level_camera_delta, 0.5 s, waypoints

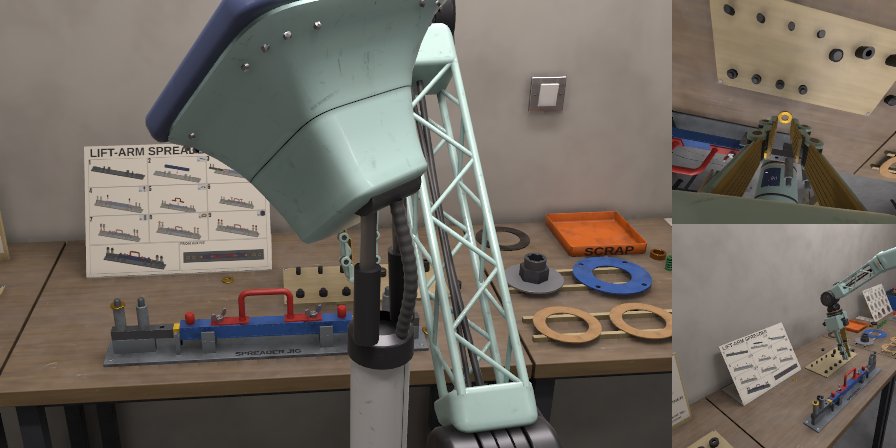R 47 785 1451, 5 93 -36, 99 1 16, 25. Base. Camera 869, 0 42 91, 100 0 0

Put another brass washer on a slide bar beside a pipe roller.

R573429408499456499475 B500500500
